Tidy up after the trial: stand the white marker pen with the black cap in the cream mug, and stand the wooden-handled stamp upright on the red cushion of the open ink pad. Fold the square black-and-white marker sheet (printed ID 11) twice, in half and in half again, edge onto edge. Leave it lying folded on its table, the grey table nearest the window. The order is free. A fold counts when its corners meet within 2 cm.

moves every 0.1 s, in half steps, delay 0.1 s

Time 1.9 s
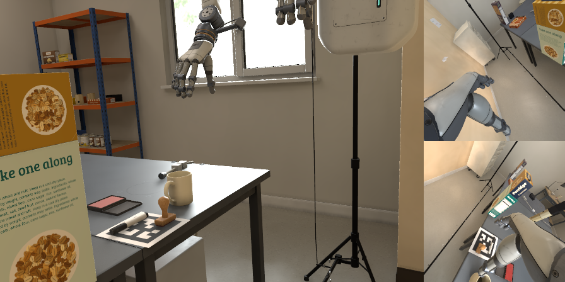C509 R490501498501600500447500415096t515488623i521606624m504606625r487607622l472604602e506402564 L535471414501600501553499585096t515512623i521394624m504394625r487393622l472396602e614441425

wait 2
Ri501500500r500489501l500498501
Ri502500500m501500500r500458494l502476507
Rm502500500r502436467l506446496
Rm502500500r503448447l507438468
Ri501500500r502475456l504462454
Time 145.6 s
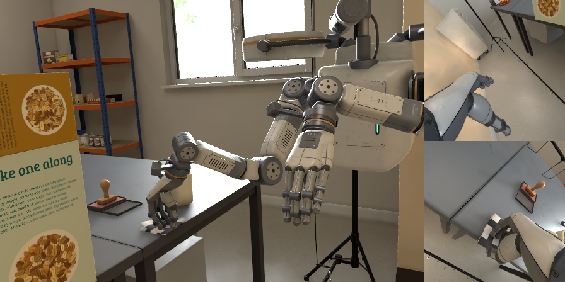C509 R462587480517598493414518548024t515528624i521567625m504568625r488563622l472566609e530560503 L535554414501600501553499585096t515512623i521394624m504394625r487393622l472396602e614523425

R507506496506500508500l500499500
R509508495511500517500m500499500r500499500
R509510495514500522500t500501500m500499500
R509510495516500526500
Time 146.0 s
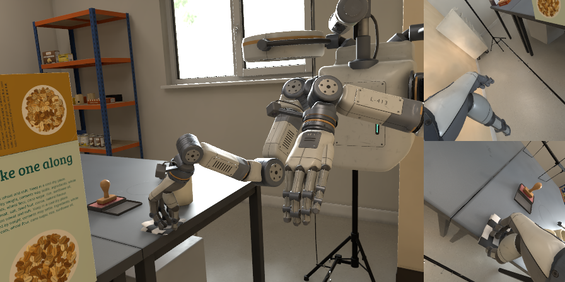C509 R463587479507600499413507549024t515528624i521567625m504568625r488563622l472565609e534563505 L535554414501600501553499585096t515512623i521394624m504394625r487393622l472396602e614523425

R509510495517500527500
R509510495517500527500
R507510496517500527500t500501500
R507508496517500527500l500499500
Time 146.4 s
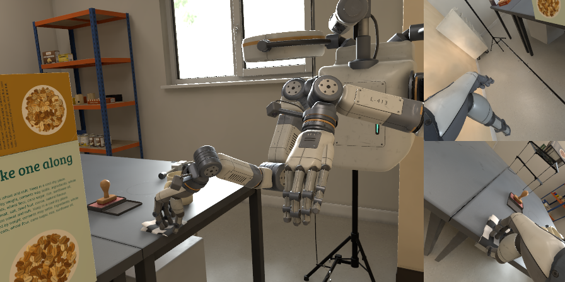C509 R464588479486598510414483548022t515529624i521566625m504567625r488562622l472565609e539567507 L535554414501600501553499585096t515512623i521394624m504394625r487393622l472396602e614523425

R506508495517500527500i500501500e507514521
R506510495517500527500e496512527
R504510498515500528500i500499500
R504508500514500527500
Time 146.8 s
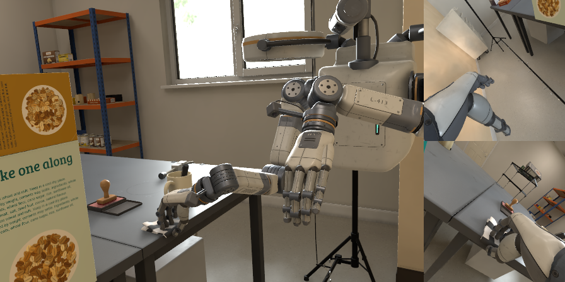C509 R464590478466591522420460545022t515529624i521567625m504567625r488562622l472564609e540570512 L535554414501600501553499585096t515512623i521394624m504394625r487393622l472396602e614523425

R504508498515500524500
R502508499512500519500t500501500
R502504499507500512500r500499500
R500502500504500507500
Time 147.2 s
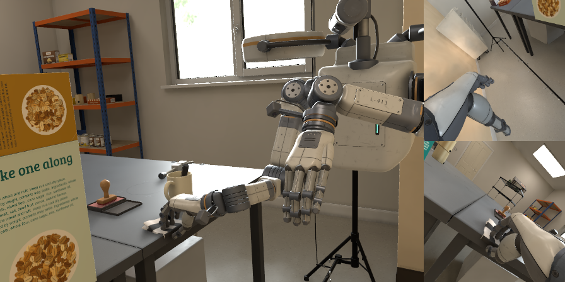C509 R464590478452582530428443540022t515530624i521566625m504567625r488562622l472564609e541571513 L535554414501600501553499585096t515512623i521394624m504394625r487393622l472396602e614523425

hold
hold
R500502500496500493500
R502502499493500486500t500499500i500501500r500502500l500502500
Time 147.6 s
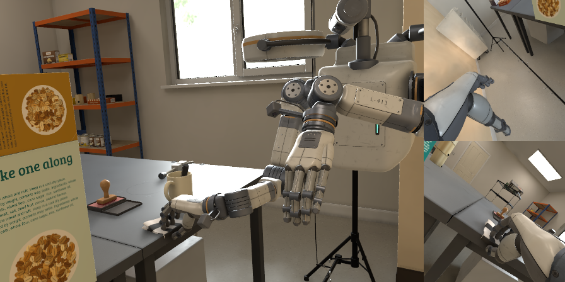C509 R464590478451581531429442540022t515530624i521566625m504567625r488562622l472564609e541570513 L535554414501600501553499585096t515512623i521394624m504394625r487393622l472396602e614523425

R504502498487500480500t500496500i500503500m500502500r500506500l500506501
R504498498484500474500t500492500i500505500m500504500r500509499l500510500
R502498499483500468500t500491500i500505500m500504500r500509499l500509500
R500496500482500466500t500493500i500505500m500504500r500507500l500507500
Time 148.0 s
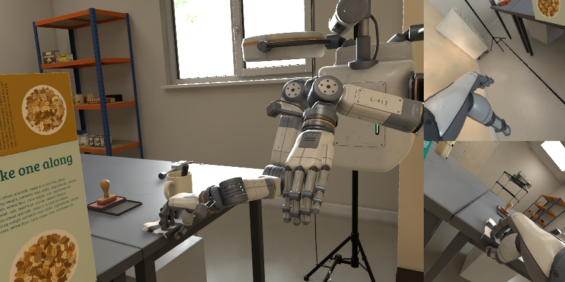C509 R465590478465591522421459545031t515525624i521571625m504571625r488569622l472571609e541570511 L535554414501600501553499585096t515512623i521394624m504394625r487393622l472396602e614523425

R501494502481500467500i500505500m500504500r500505500
R501496502481500469500
R496494502482500466500
R495494503482500466500
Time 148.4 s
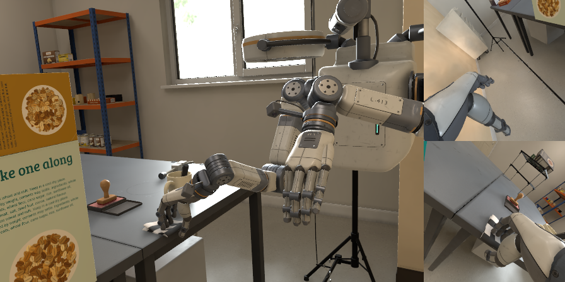C509 R466589477488599509414485548042t515519624i521576625m504577625r488575621l472576609e537567507 L535554414501600501553499585096t515512623i521394624m504394625r487393622l472396602e614523425

R495496503481500469500i501500500m500499500
R496498505483500473500
R499500503491500482500i501499500m500498500
hold
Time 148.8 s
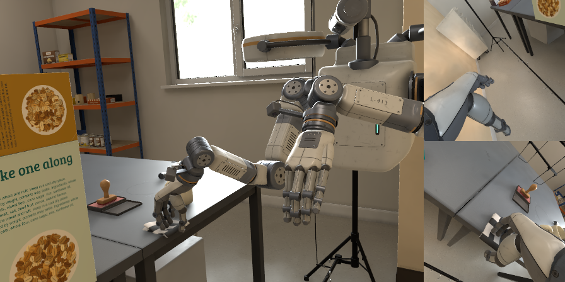C509 R466587478509600497413509549042t515519624i521576625m504576625r488575621l472576609e533563505 L535554414501600501553499585096t515512623i521394624m504394625r487393622l472396602e614523425

Ri500499500
Ri500499501
R498504501i500499501m500499501
R492506506i500499501
R485506510i500499500
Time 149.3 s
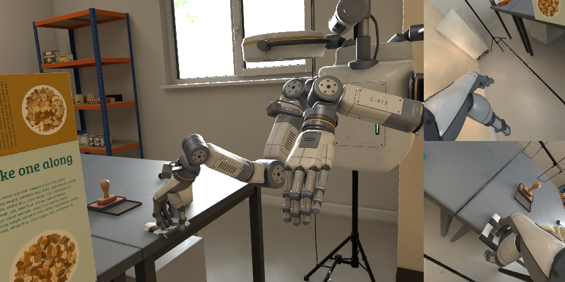C509 R465587478510599497413511548039t515519624i521573626m504573626r488575621l472576609e533563505 L535554414501600501553499585096t515512623i521394624m504394625r487393622l472396602e614523425

R479506516m500501500
R477506517i500502500
R479506516i500504500
R481504512m500502500
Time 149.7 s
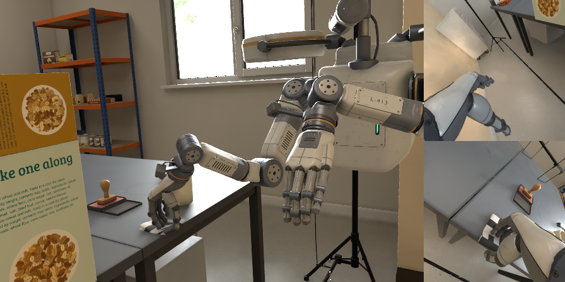C509 R461587481511599497413511548038t515519624i521571625m504573625r488575621l472576609e530562506 L535554414501600501553499585096t515512623i521394624m504394625r487393622l472396602e614523425

R492490506i500505501
R507472496m500502500
R524462485
R533460481t500506500i500493500m500494500r500494500l500495500
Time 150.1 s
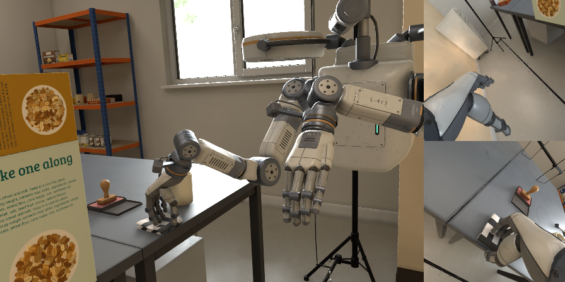C509 R462582480511599497413511548041t515519624i521576626m504575625r488575621l472576609e529561504 L535554414501600501553499585096t515512623i521394624m504394625r487393622l472396602e614523425

R524446490498504496500t500510500m500489500r500490500l500490500
R507430505495508491500t500505500i500492499m500493500r500495500l500496500
R498432513495508491500t500504500i500493499m500495500r500495500l501495500e475462475
R496448514496506493500t500500499i500497500m500499500r500494500l501494500e491466466
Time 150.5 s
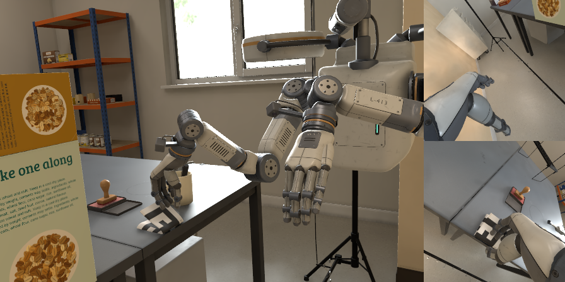C509 R465569480515599494416516552025t515526624i521567625m504567625r488568621l472570610e527555500 L535554414501600501553499585096t515512623i521394624m504394625r487393622l472396602e614523425

R497472508t500505499i500497500r500497500l500497500e500478475
R499490503499500498500t500501500i499500500m500499500
Rt500504499i500498499m500498499
Rt500499501i500499500m500499500
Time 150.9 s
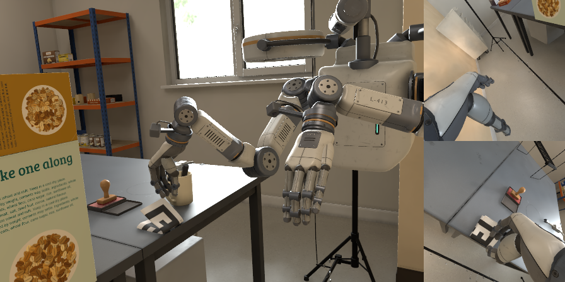C509 R465565481517598492417518552021t515529624i521565625m504565625r487564621l472566610e526552496 L535554414501600501553499585096t515512623i521394624m504394625r487393622l472396602e614523425

Rt500503499i500496499m500498499
Rt500500501i500500501m500500501
Ri500501500
R498502501t500501501i500498501m500497501r500497500l500495500
R479498511497498495500t500504500i500495500m500494500r500495500l500494500
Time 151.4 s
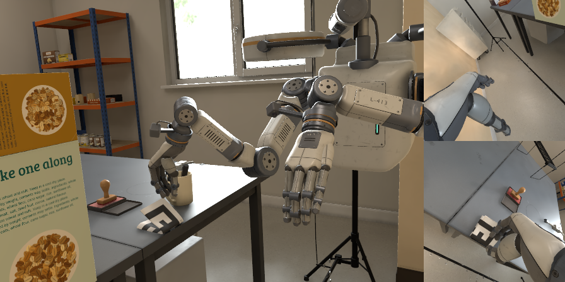C509 R465565481516598493417518552018t515530624i521563625m504564626r487564621l472566610e526552496 L535554414501600501553499585096t515512623i521394624m504394625r487393622l472396602e614523425

R455496526493496486500t500505500m500494499l501494500
R429500542486494478500t500505500i500494500m500494500r500495500l501494500
R413508550483494473500t500504500i500494500m500494500r500495500l500494500e427426520
R419520547483496475500t499504500i500494500m500495500r500495500l500494500
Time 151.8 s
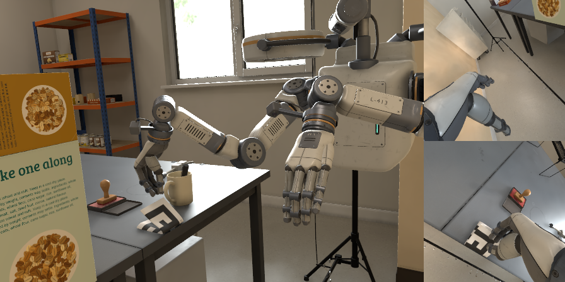C509 R451565489532594485419535547005t516536624i521556626m504556626r487558622l472557610e514541500 L535554414501600501553499585096t515512623i521394624m504394625r487393622l472396602e614523425

R436534538484496479500t499505500i500494500m500494500r500495500l500496499
R452546530489498483500t500505500r500495500
R474560516493500490500t500505500m500498500
R495568503498502496500t501504499i500497499m500498499
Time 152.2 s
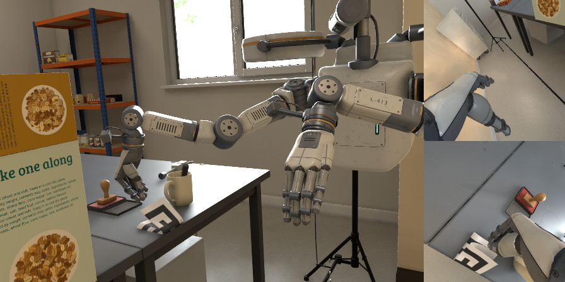C509 R441574495545587478424550542000t515540625i521552626m504550626r487552622l472553609e504531509 L535554414501600501553499585096t515512623i521394624m504394625r487393622l472396602e614523425

R508560494t501506498i500496498
R515544490500500500500t500504498m500499499
R520528487
R522518486t500504499
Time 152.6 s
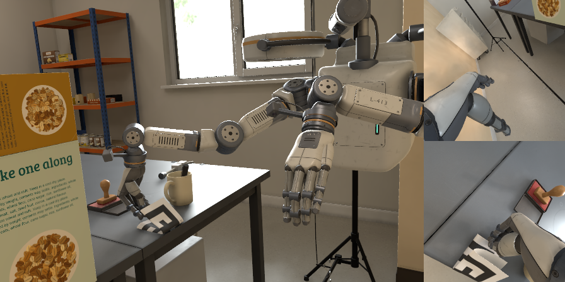C509 R444585493545586478425551542000t515541624i522551625m504550625r487551622l472553609e507537508 L535554414501600501553499585096t515512623i521394624m504394625r487393622l472396602e614523425

R513508491t501504499i499497499
Rt501508497i499493498m500497499r500496500l500496500
Rt502511496i499491497m500496499
hold
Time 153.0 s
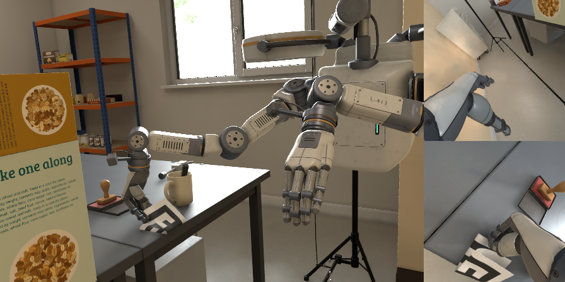C509 R446586492545586478425551542000t515542624i521551626m504549625r487548622l472551609e508539507 L535554414501600501553499585096t515512623i521394624m504394625r487393622l472396602e614523425

hold
hold
hold
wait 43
R493502504500498500500
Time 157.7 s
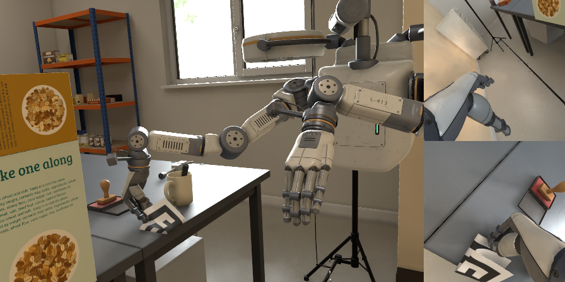C509 R446586492545586478425551542000t515542624i522550626m504548625r487547622l472549609e508539507 L535554414501600501553499585096t515512623i521394624m504394625r487393622l472396602e614523425

R485502506500496500500t501505498i499497498m500502499r500504500l500503501
R481496508502498504500t501495500i500508501m500508501r500508500l499508501
R481492508503500505500t500494501i499506500m500508501r500511501l500509500
R483490507503500505500t500489501i500510500m500512501r500513501l500511500
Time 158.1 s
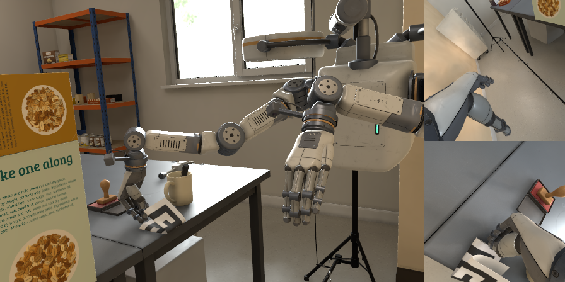C509 R442585493544587479423549542001t515539624i521555626m504555626r487554622l472556609e506536509 L535554414501600501553499585096t515512623i521394624m504394625r487393622l472396602e614523425

R487490505504500507500t500494501i500505500m500506500r500507500l501506500
R488494504505500509500t500491500i500509500m500509500r500508499l500508500
R490500503506500511500t500496500i500504500m500504500r500503499
R490502503506500511500t500492500i500507500m500507500r500507500l500508500
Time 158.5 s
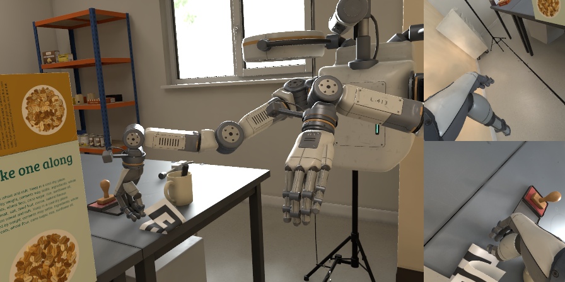C509 R439584494538591482420542543019t515530625i521564626m504564626r487564621l472565609e506537508 L535554414501600501553499585096t515512623i521394624m504394625r487393622l472396602e614523425

R492500502506500511500t500496500i500504500m500503500r500504500l500505500
R492500502506500511500t500493500i500507500m500506500r500507500l500507500
R492500502507500512500t500496500i500504500r500504500l500504500
R492500502507500512500t500493500i500506500m500507500r500506500l500506500
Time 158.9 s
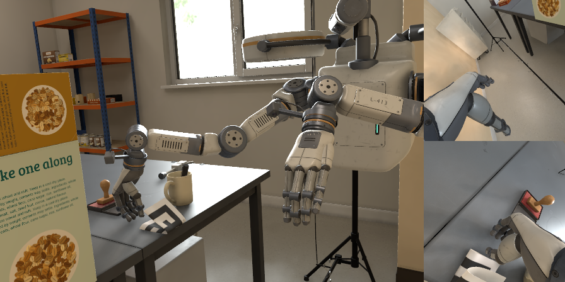C509 R437584495530594486417533545031t515524625i521570626m504570626r487571621l472573609e508540507 L535554414501600501553499585096t515512623i521394624m504394625r487393622l472396602e614523425

R493498504506500511500t500496500m500504500
R493498504506500511500t500494500i500506500m500506500r500506500l500506500
R495500503506500511500
R495498503506500511500t500494500i500506500m501506500r500506500l500506500
